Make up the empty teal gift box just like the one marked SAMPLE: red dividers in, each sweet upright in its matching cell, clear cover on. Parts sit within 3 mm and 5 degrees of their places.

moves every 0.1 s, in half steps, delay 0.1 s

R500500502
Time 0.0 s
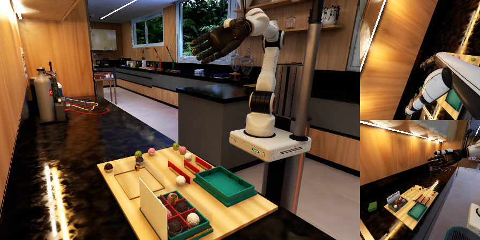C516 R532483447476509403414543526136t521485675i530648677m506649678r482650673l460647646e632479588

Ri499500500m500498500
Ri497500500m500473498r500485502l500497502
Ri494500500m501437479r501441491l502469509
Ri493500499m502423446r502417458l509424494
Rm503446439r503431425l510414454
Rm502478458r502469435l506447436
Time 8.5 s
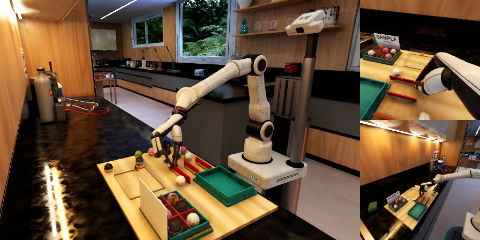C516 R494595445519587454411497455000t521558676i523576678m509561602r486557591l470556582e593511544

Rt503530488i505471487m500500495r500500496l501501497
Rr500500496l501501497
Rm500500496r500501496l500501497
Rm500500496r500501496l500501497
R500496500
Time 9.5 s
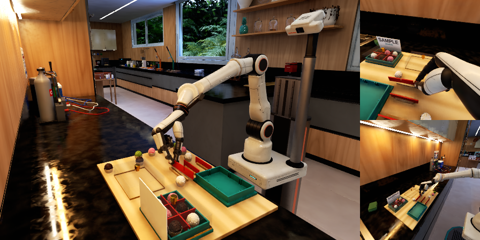C516 R496590443519587454410497456000t522559676i525576678m509562590r486559580l469559573e595510545

R579468461504504502500
R587476458504504502500
R590482456504506500500
R588488456504506500500
R582494457504504500500
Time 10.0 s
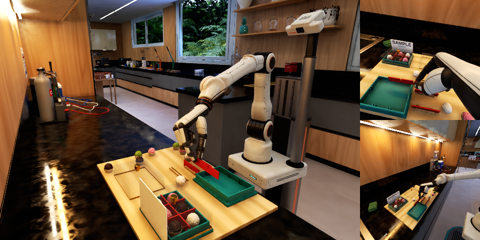C516 R518583432515589456408497460000t522559676i525576678m509564589r486560580l469559572e606508550

R566500465
R549506476502502498500
R525506489
hold
hold
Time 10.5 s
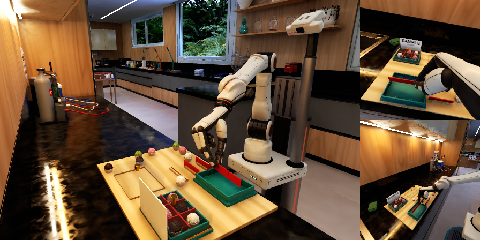C516 R531584424514590458407497463000t522559676i525576678m509564589r486560580l469559572e609508551

hold
Rt504529488
hold
R500500502
hold
R500500504
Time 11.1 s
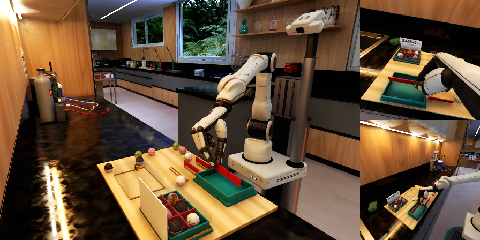C516 R531584424515590458407497462000t522559676i525576678m509564589r486560580l469559572e609508551

hold
hold
hold
R500504502498498502500
R502510502495498505500
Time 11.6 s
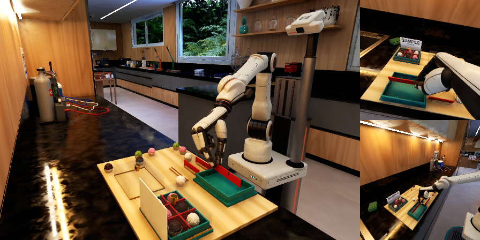C516 R531585425515590458408497462000t522559676i525576678m509564589r486560580l469559572e609508551

R502508502498498504500
hold
R500498502
hold
Rt505529487
R502500504
R502502504
R500504502498502500500
